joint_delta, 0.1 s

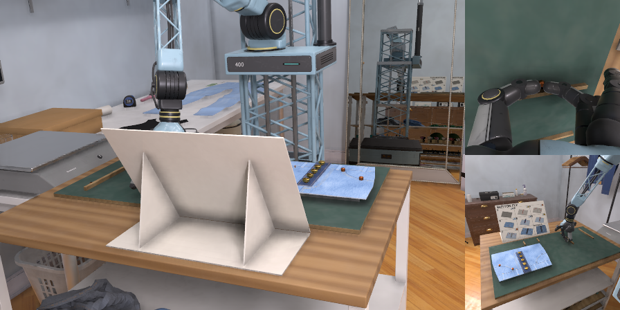R joints 18 54 20 103 -52 20 46, 769 -26 21, 20 -1 -98, 98 -7 20, 4, tips 0 -16 158, 30 117 163, 0 11 160, -30 117 163. Torso joints 581. Base. Camera 1952 777 520, -86 -43 -29, -43 90 -7

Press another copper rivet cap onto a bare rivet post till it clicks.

R506492508503506507494496t500509495i500492505m500487493r500492505 B500500500
